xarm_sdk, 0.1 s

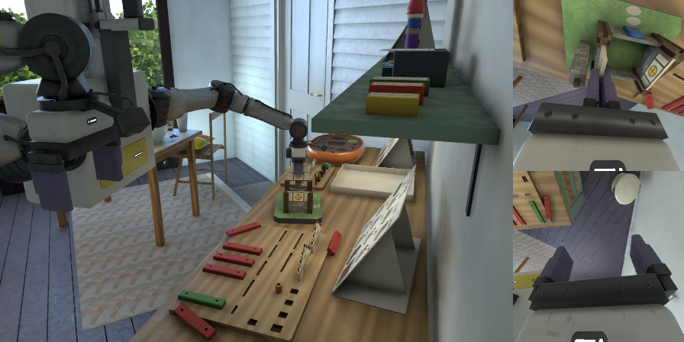R 312 -413 501, 0 0 -100, 0 -100 0, 94. L 409 671 148, 1 -1 -100, 17 -99 1, 5. Base. Camera 664 -821 690, -26 91 -34, 96 27 -2
right.set_servo_cartesian([311.9, -413.3, 500.9, 180.0, 0.0, 0.0])
right.set_gripper_position(850)
left.set_servo_cartesian([409.4, 671.1, 147.7, 179.2, -0.3, 9.7])
left.set_gripper_position(44)
base.move(0.0, 0.0, 0.0)

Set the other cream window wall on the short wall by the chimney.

right.set_servo_cartesian([311.9, -413.4, 501.0, 180.0, 0.0, 0.0])
left.set_servo_cartesian([409.4, 671.1, 142.7, 179.2, -0.3, 9.8])
left.set_gripper_position(0)
base.move(-0.1, 0.0, 0.0)
